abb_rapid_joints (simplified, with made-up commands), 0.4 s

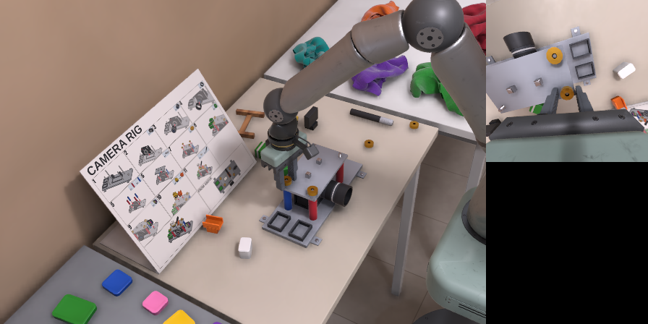R joints -23 27 -8 109 5 45 23, 504 139 109, 0 0 -100, 18 98 0, 33. Torso joints 485. Base. Camera -24 941 1063, 47 -57 -68, -83 -55 -10
MoveAbsJ [-23.3,26.5,-8.2,108.5,5.2,45.2,23.0], v10, fine, tool0;
g_MoveTo 33.1;
Set_torso [485.4];
Set_base [0.0,0.0,0.0];

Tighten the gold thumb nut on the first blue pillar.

MoveAbsJ [-13.7,26.4,3.7,108.5,-2.2,45.1,-20.6], v150, fine, tool0;
